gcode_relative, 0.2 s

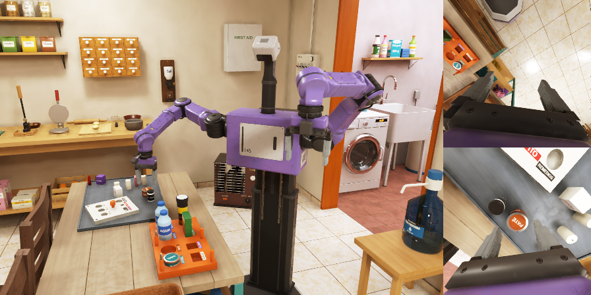R 264 -520 922, 0 0 -100, 30 -96 0, 68. L 519 274 1231, 0 0 -100, 0 100 0, 94. Base. Camera 1445 456 1534, -86 -42 -29, -44 90 0

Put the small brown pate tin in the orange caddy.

T1 G91 G1 X0.3 Y-0.3 Z-15.5
